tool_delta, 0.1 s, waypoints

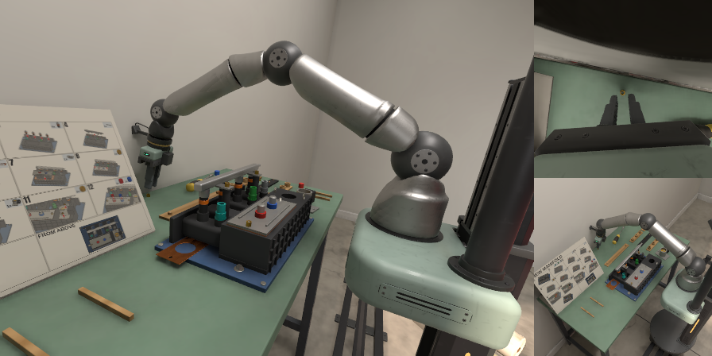R -332 266 781, -19 98 4, 12 -1 99, 18. Base. Camera 311, 3 26 97, 99 -12 0

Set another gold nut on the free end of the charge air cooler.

R499500523501501496500 B500500500
